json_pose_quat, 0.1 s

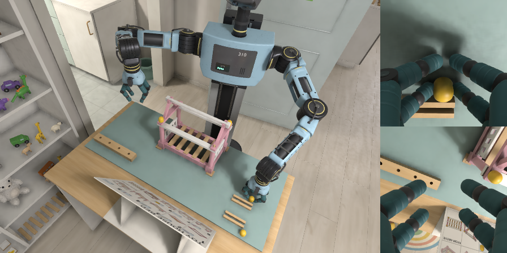R 422 -354 319, 0 0 -100, -15 99 0, 35, tips 19 -25 131, 19 26 131, -19 25 131, -19 -25 131. L 564 221 24, 0 0 -100, 26 97 0, 5, tips 19 13 129, 19 -9 128, -19 -17 130, -19 17 130. Base. Camera 1089 28 961, -66 -14 -74, -26 96 5
{"right": {"position": [0.422, -0.354, 0.319], "rotation": [0.001, 0.075, -0.997, 0.001], "gripper": 0.035, "thumb": [0.019, -0.025, 0.131], "index": [0.019, 0.026, 0.131], "middle": [-0.019, 0.025, 0.131], "ring": [-0.019, -0.025, 0.131]}, "left": {"position": [0.564, 0.221, 0.024], "rotation": [0.000, -0.130, -0.991, 0.000], "gripper": 0.005, "thumb": [0.019, 0.013, 0.129], "index": [0.019, -0.009, 0.128], "middle": [-0.019, -0.017, 0.130], "ring": [-0.019, 0.017, 0.130]}, "base": [0.000, 0.000, 0.000]}

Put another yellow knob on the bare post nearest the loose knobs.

{"right": {"rotation": [0.001, 0.075, -0.997, 0.002], "index": [0.019, 0.025, 0.131], "middle": [-0.019, 0.026, 0.131], "ring": [-0.019, -0.026, 0.131]}, "left": {"position": [0.563, 0.220, 0.038], "gripper": 0.000, "thumb": [0.019, 0.001, 0.123], "index": [0.019, 0.010, 0.117], "middle": [-0.019, 0.010, 0.117], "ring": [-0.019, -0.010, 0.117]}}
